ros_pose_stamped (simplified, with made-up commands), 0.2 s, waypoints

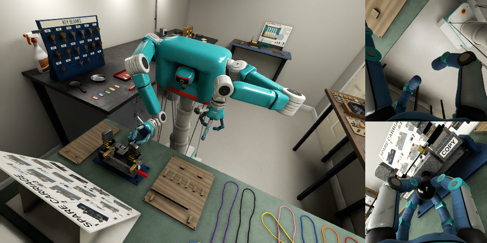R 556 -18 70, 100 2 0, 0 12 -99, 24, tips 0 -19 122, 19 0 123, 0 19 123, -19 0 123. L 373 271 170, 1 0 -100, 0 -100 0, 27, tips 0 20 111, 95 0 110, 0 -20 111, -96 0 109. Base. Camera 964 349 661, -72 -26 -64, -44 89 14
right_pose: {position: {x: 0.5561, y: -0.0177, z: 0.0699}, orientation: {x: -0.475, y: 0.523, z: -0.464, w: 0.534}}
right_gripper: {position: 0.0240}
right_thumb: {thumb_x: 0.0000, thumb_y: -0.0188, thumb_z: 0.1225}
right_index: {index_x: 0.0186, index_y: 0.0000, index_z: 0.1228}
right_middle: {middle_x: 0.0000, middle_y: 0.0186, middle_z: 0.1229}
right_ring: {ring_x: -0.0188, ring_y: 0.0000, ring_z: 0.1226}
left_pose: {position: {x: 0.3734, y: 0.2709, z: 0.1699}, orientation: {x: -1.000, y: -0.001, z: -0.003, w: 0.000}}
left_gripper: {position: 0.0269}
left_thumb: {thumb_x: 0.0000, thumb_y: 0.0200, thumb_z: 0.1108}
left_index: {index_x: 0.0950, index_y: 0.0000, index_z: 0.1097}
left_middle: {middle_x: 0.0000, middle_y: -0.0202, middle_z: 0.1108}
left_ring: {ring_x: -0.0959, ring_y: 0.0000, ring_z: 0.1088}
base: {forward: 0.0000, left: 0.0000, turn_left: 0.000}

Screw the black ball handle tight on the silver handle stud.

right_pose: {position: {x: 0.5557, y: -0.0170, z: 0.0694}, orientation: {x: -0.465, y: 0.532, z: -0.452, w: 0.545}}
right_gripper: {position: 0.0091}
right_thumb: {thumb_x: 0.0000, thumb_y: -0.0058, thumb_z: 0.1161}
right_index: {index_x: -0.0031, index_y: 0.0000, index_z: 0.1113}
right_middle: {middle_x: 0.0000, middle_y: -0.0032, middle_z: 0.1113}
right_ring: {ring_x: 0.0017, ring_y: 0.0000, ring_z: 0.1120}
left_pose: {position: {x: 0.3732, y: 0.2709, z: 0.1698}, orientation: {x: -1.000, y: -0.001, z: -0.003, w: 0.000}}
left_gripper: {position: 0.0266}
left_index: {index_x: 0.0966, index_y: 0.0000, index_z: 0.1088}
left_middle: {middle_x: 0.0000, middle_y: -0.0203, middle_z: 0.1108}
left_ring: {ring_x: -0.0956, ring_y: 0.0000, ring_z: 0.1096}
base: {forward: -0.0001, left: 0.0000, turn_left: 0.000}
